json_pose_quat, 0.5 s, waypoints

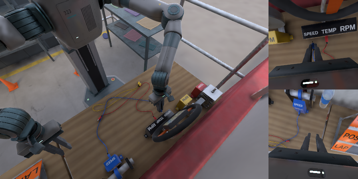R 518 -471 180, 23 -2 -97, -9 -100 0, 25. L 702 20 54, 22 -4 -97, -18 -98 0, 11. Base. Camera 792 -298 763, -37 38 -85, 74 67 -2
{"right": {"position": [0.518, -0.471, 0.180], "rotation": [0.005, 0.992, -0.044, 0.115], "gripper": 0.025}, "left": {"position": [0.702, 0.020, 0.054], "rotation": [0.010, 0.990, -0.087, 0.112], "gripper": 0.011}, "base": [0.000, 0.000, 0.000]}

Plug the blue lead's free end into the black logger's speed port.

{"left": {"position": [0.719, 0.015, 0.054], "rotation": [0.009, 0.990, -0.088, 0.107], "gripper": 0.000}}
